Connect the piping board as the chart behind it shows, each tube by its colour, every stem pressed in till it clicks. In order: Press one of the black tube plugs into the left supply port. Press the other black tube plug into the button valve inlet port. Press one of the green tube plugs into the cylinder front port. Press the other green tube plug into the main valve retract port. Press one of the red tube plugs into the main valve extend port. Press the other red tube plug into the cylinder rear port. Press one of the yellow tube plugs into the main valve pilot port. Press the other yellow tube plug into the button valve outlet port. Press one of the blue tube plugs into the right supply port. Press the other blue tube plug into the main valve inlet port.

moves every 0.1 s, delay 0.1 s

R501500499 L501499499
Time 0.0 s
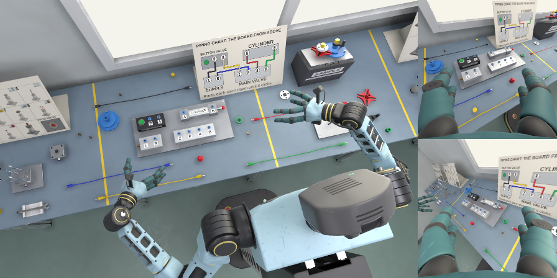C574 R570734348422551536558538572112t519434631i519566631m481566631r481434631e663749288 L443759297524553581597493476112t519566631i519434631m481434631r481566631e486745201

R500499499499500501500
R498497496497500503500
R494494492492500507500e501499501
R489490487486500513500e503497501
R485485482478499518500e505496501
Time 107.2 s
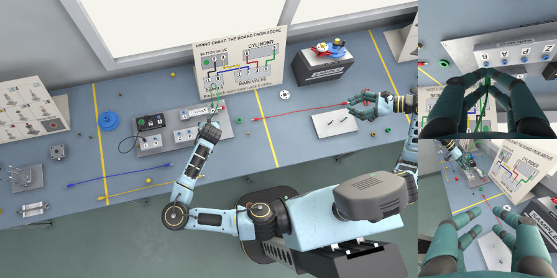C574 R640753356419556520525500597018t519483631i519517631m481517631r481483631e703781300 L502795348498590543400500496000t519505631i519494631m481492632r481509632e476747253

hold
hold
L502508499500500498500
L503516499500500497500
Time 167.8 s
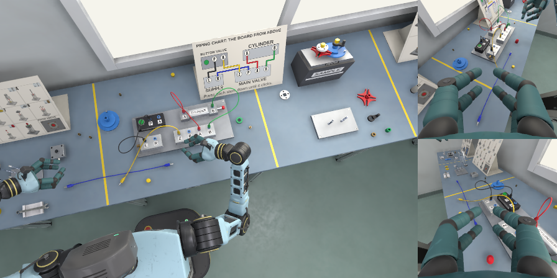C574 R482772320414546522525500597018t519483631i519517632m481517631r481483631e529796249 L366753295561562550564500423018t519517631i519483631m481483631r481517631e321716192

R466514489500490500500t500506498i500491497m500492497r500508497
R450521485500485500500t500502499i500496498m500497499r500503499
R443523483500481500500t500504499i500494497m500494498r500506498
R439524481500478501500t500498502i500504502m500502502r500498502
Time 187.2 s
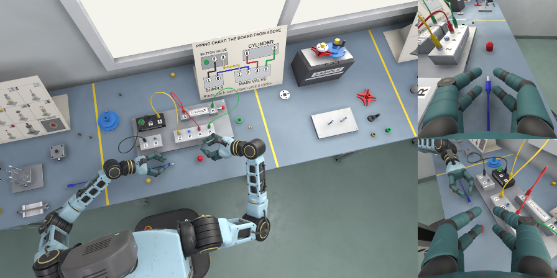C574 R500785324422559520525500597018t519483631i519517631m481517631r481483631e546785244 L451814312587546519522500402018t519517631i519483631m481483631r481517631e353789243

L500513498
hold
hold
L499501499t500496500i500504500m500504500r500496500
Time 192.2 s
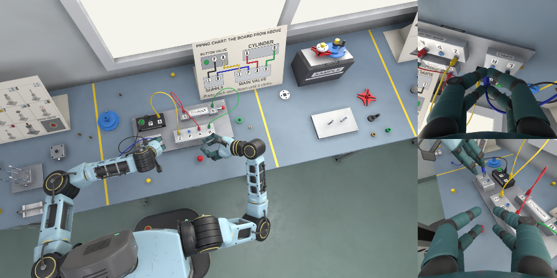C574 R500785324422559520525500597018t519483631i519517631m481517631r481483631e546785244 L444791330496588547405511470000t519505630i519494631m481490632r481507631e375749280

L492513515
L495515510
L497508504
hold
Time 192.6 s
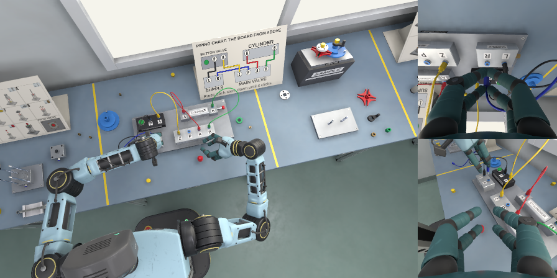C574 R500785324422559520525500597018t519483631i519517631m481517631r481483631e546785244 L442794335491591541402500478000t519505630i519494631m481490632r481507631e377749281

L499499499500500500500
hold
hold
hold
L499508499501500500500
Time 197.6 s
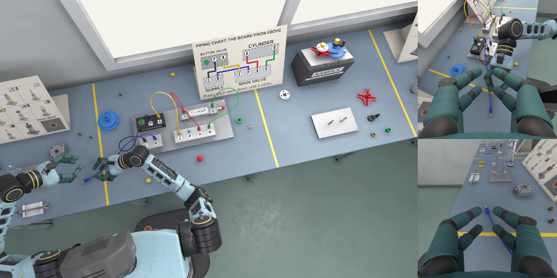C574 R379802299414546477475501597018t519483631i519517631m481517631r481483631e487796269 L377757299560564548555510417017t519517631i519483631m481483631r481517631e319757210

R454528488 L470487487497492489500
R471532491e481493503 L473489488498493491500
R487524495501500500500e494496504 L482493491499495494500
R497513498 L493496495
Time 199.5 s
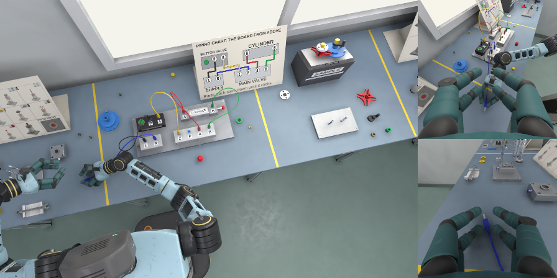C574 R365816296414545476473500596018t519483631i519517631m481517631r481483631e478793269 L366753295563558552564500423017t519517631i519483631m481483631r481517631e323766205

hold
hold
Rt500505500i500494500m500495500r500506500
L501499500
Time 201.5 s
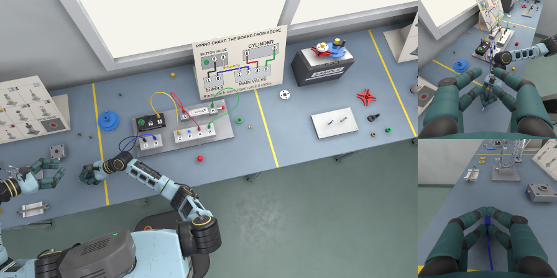C574 R365811297414546476473500596000t519494631i519506631m481508632r481491632e478793270 L366753295563558552563500423017t519517631i519483631m481483631r481517631e323765205

hold
R501495499
hold
hold
hold
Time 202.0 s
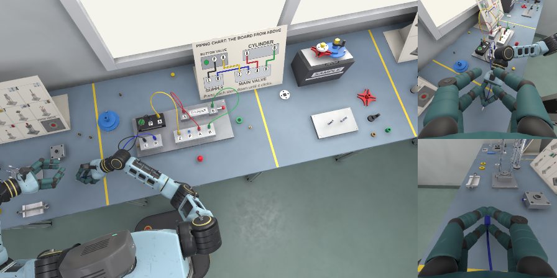C574 R365807297414545476473500596000t519494631i519506631m481508632r481491632e478792271 L366753295563558552564500423017t519517631i519483631m481483631r481517631e323765205

R514485505503500499500
R528470511507499497500
R542458516514497494500
R550455518519495491500
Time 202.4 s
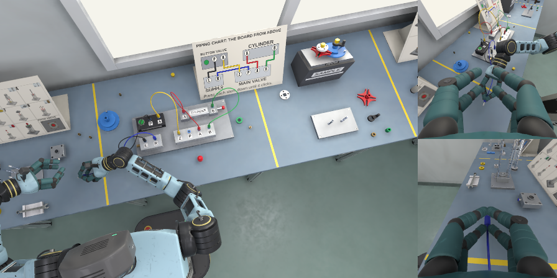C574 R371801299415549478473496596000t519494631i519506631m481508632r481491632e481792273 L366753295563558552563500423017t519517631i519483631m481483631r481517631e323765205

R558463521523493488500
R565474523526491486500
R570485525529489485500
R571492525531487485500
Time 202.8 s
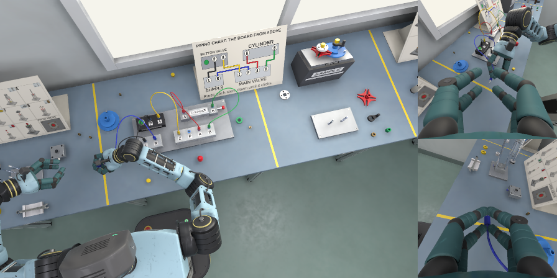C574 R392789307425565488463473589000t519494631i519506631m481508632r481491632e493788282 L366753295563558552563500423017t519517631i519483631m481483631r481517631e323765205

R571496524532485484500
R570497524533483483500
R569498524533482482500
R569499524534480480500
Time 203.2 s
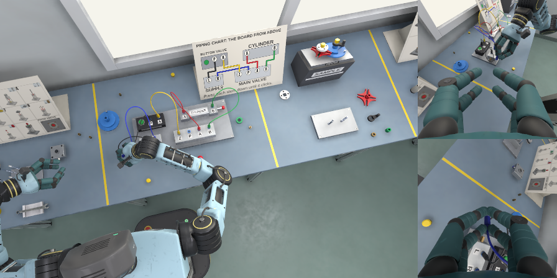C574 R420788317441581508439449561000t519494631i519506631m481508632r481491632e515780288 L367753295563558552563500423017t519517631i519483631m481483631r481517631e323766205

R570500525533478478500
R571499526531477476500
R570499526528477474500
R569498526524477473500
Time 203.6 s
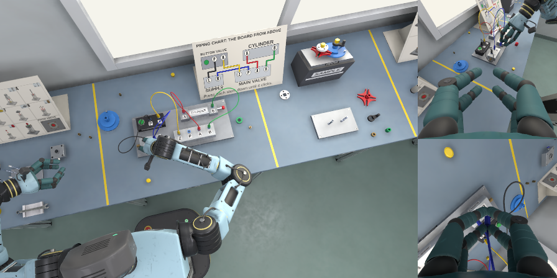C574 R442788325457587526416451526000t519494631i519506631m481508632r481491632e529773288 L367753295563558552563500423017t519517631i519483631m481483631r481517631e323766205

R568498526520477472500
R568498526516478472500
R565500527512480473500
R559505527508483476500
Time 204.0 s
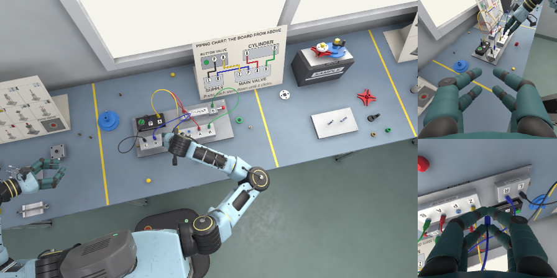C574 R466787334478590539402480491000t519494631i519506631m481508632r481491632e543762284 L367753295563558552563500423017t519517631i519483631m481483631r481517631e323766205

R543515524505489483500
R526524519502494490500
R512520511
hold
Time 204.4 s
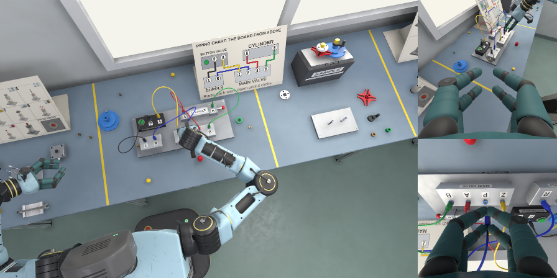C574 R480794343490591541403499478000t519494631i519506631m481508632r481491632e549758280 L367753295563558552564500423017t519517631i519483631m481483631r481517631e323765205

hold
hold
hold
R500500500
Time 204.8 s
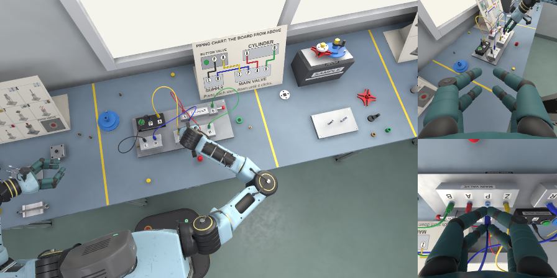C574 R481794343491591541403500478000t519494631i519506631m481508632r481491632e549758280 L367753295563558552564500423017t519517631i519483631m481483631r481517631e323765205

hold
hold
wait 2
R500508499501500500500
R500517498
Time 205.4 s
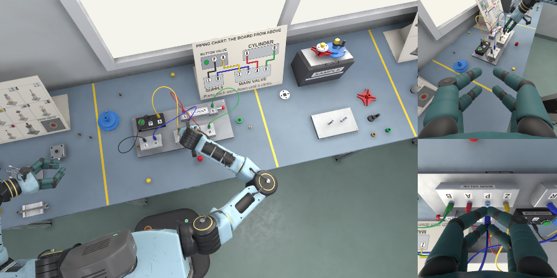C574 R481795344491591541402500478000t519494631i519506631m481508632r481491632e549758280 L367753295563558552564500423017t519517631i519483631m481483631r481517631e323765205

R500519498
R501514499
R500511499
R500510499
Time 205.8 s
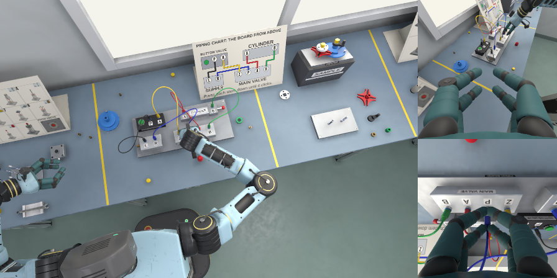C574 R480801344491590542402500478000t519494631i519506631m481508632r481492632e549760279 L367753295563558552564500423017t519517631i519483631m481483631r481517631e323765205

R500510499
R500511500
R500511500
R501511500
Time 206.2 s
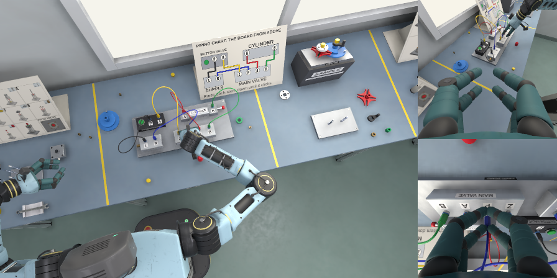C574 R480803344491590543402500478000t519494631i519506631m481508632r481492632e549760279 L367753295563558552564500423017t519517631i519483631m481483631r481517631e323765205

R501513500
R501514501
R500511501
hold
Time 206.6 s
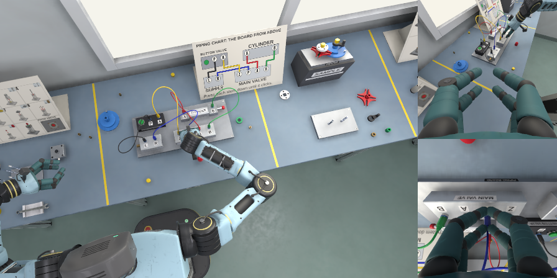C574 R480805344490590544402500478000t519494631i519506631m481508631r481492631e549761278 L367753295563558552563501423017t519517631i519483631m481483631r481517631e323765205

R500509501498500500500
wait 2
R500503500499500500500t500507497r500514494
R500498500500500500500t500503498i500493496m500492496r500509496
R500497500t500495500i500503499m500502499r500499499
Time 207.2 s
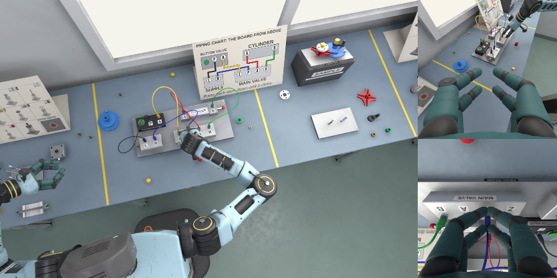C574 R480805343490589544402500478000t519494631i519506631m481508631r481492631e550761278 L367753295563558552564501423017t519517631i519483631m481483631r481517631e323765205

R501496498t500490500i500511500m500508500r500492500
R502487490500502502500t500490501m500509500r500491500
R503478482499505505500t500493500r500492500
R502476481496513512500i500504500r500496500
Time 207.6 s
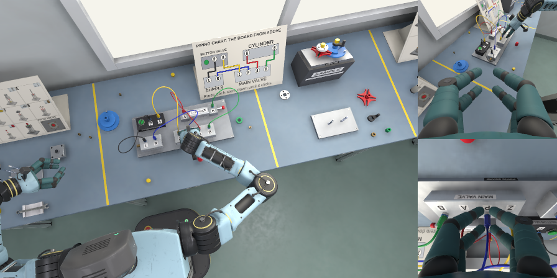C574 R480804343490589544402500479011t519486631i519513631m481514631r481486631e550760277 L367753295563558552564500423017t519517631i519483631m481483631r481517631e323765205

R500480484492522520500m500501500r500499500
R499484489489528524500
R498486491486531526500
R497485492484532526500
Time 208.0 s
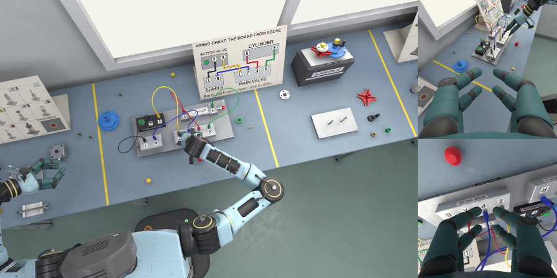C574 R480796337482589541402479502018t519483631i519517631m481517631r481482631e555756274 L367753295563558552563500423017t519517631i519483631m481483631r481517631e323765205

R498485493482532525500
R498485494480531523500
R499485495479530521500
R499485495478530519500
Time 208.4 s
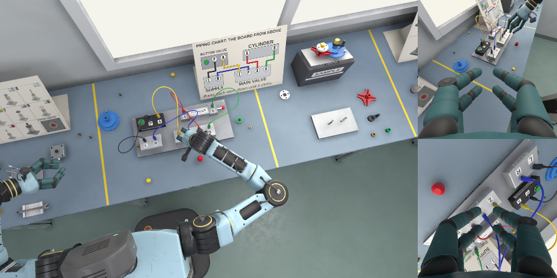C574 R479791334468589532422456545018t519483631i519517631m481517631r481483631e557753271 L367753295563558552563500423017t519517631i519483631m481483631r481517631e323765205

R499486494477530518500t500498500i500502500m500502500r500498500
R499486494476531517500
R500486493474531517500t500496500i500504500m500504500r500496500e504493497
R501485492474531517500
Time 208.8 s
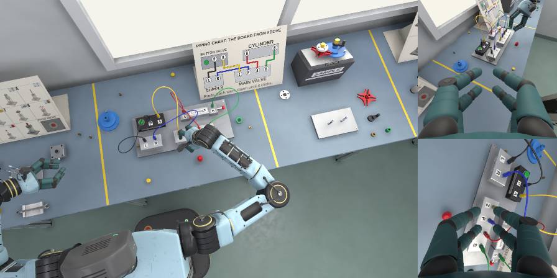C574 R478786332457588521456460580021t519481631i519518631m481518631r481481631e558752271 L367753295563558552564500423017t519517631i519483631m481483631r481517631e323765205

R503485490474530518500t500496500i500505500m500505500r500496500
R504485488477527519500
R504485486481523520500t500496500i500505500m500504500r500495500
R504486485487517518500m500503500
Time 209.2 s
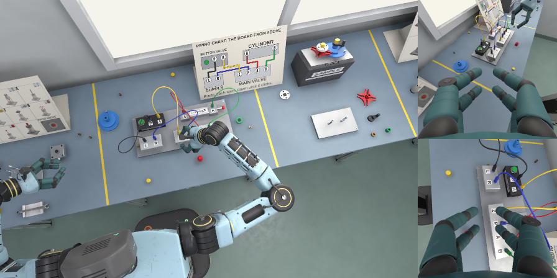C574 R479781329444582512497483599029t519477631i519523631m481523631r481477631e561746267 L367753295563558552563500423017t519517631i519483631m481483631r481517631e323765205

R503488486492512515500t500496500i500505500m500504500r500495500
R503489486496509513500t500497500i500503500
R503491487499508512500t500496500i500504500m500505500r500496500
R503491487500507511500t500497500i500503500
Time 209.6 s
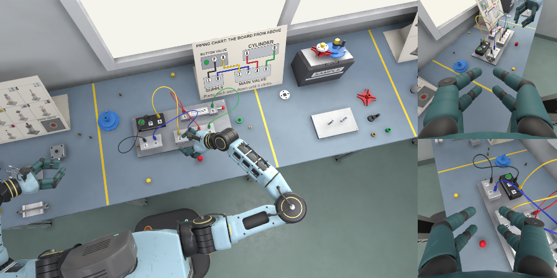C574 R479776324431571513517498599038t519473631i519527631m481527631r481473631e565727258 L367753295563558552563500423017t519517631i519483631m481483631r481517631e323765205

R504492488501506509500
R503494491500504506500
hold
R500499498500500501500
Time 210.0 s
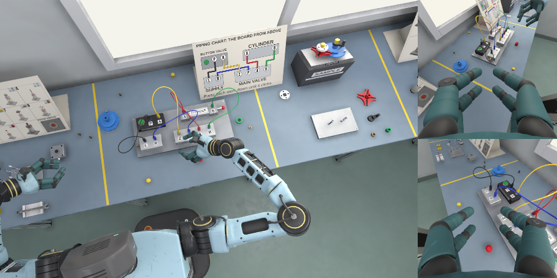C574 R480773320424562520525500597044t519470631i519530631m481530631r481470631e564717250 L367753295563558552563500423017t519517631i519483631m481483631r481517631e323765205

hold
hold
hold
hold
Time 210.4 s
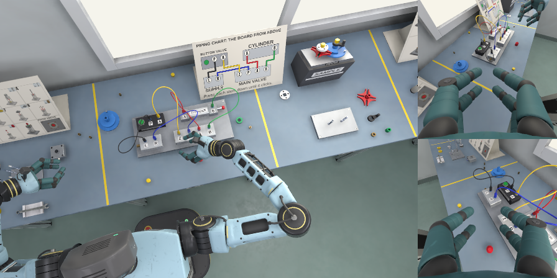C574 R480773320424562520525500597044t519470631i519530631m481530631r481470631e564717250 L367753295563558552564500423017t519517631i519483631m481483631r481517631e323765205

R500500498
hold
hold
hold
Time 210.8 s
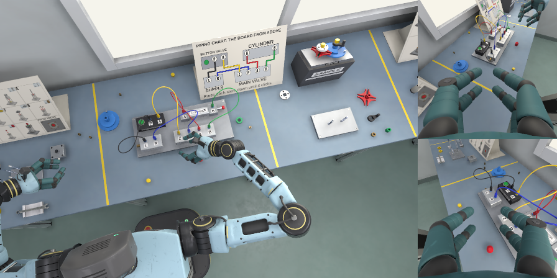C574 R480773320424562520525500597044t519470631i519530631m481530631r481470631e564717249 L367753295563558552564500423017t519517631i519483631m481483631r481517631e323765205

hold
hold
hold
hold
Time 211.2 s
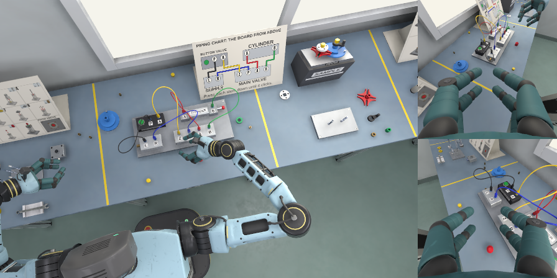C574 R480773320424562520525500597044t519470631i519530631m481530631r481470631e564717249 L367753295563558552564500423017t519517631i519483631m481483631r481517631e323765205

done
